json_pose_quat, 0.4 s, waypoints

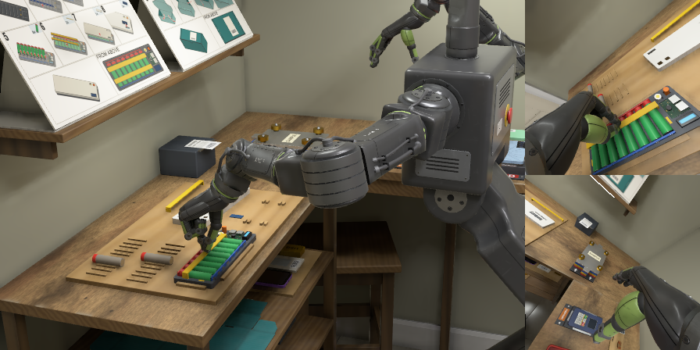R 267 -380 267, 0 0 -100, 100 0 0, 96, tips 15 -12 123, 21 106 124, 4 106 125, -13 107 122, -28 104 102. L 428 361 48, 0 0 -100, -100 -10 0, 0, tips 15 -42 124, 22 -50 126, 6 -45 63, -10 -43 57, -22 -41 51. Base. Camera -309 1585 721, 41 -84 -35, -90 -43 -3
{"right": {"position": [0.267, -0.380, 0.267], "rotation": [0.001, -0.707, -0.707, 0.001], "gripper": 0.096, "thumb": [0.015, -0.012, 0.123], "index": [0.021, 0.106, 0.124], "middle": [0.004, 0.106, 0.125], "ring": [-0.013, 0.107, 0.122], "little": [-0.028, 0.104, 0.102]}, "left": {"position": [0.428, 0.361, 0.048], "rotation": [0.001, 0.741, -0.672, 0.001], "gripper": 0.000, "thumb": [0.015, -0.042, 0.124], "index": [0.022, -0.050, 0.126], "middle": [0.006, -0.045, 0.063], "ring": [-0.010, -0.043, 0.057], "little": [-0.022, -0.041, 0.051]}, "base": [0.000, 0.000, 0.000]}

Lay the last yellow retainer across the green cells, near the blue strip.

{"right": {"rotation": [0.000, -0.707, -0.707, -0.001]}, "left": {"position": [0.519, 0.240, 0.059], "rotation": [0.000, 0.739, -0.673, 0.000], "gripper": 0.009, "thumb": [0.016, -0.030, 0.124], "index": [0.016, -0.065, 0.126], "middle": [0.006, -0.043, 0.074], "ring": [-0.010, -0.041, 0.064], "little": [-0.021, -0.039, 0.059]}, "base": [0.000, 0.000, 0.001]}
